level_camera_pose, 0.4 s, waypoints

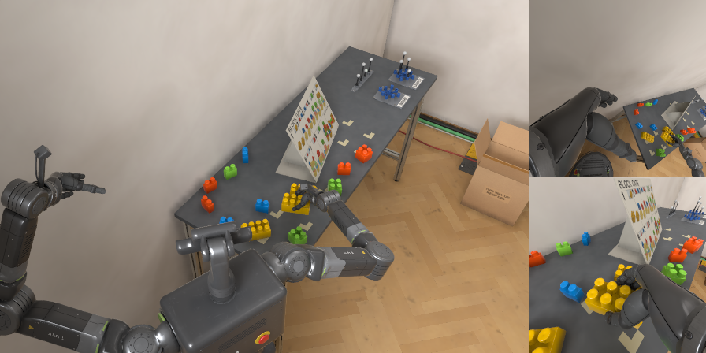R 131 1451 1256, -57 81 10, 17 0 99, 50, tips 15 12 124, 21 77 126, 4 77 125, -12 77 121, -28 76 109. L -450 902 839, 68 58 46, 70 -30 -65, 96, tips 15 12 123, 21 -106 124, 4 -106 125, -13 -107 122, -28 -104 102. Base. Camera 1540, 0 72 69, 100 0 0
R533863564443581510517500599050t500500500i500500500m500500500r500500500l500500500 L388726460568558546570470435096t500500500i500500500m500500500r500500500l500500500 B500500500

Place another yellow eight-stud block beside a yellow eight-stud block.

R538873562443582508513499599035t500524496i500488498m500493498r500498500l500499500
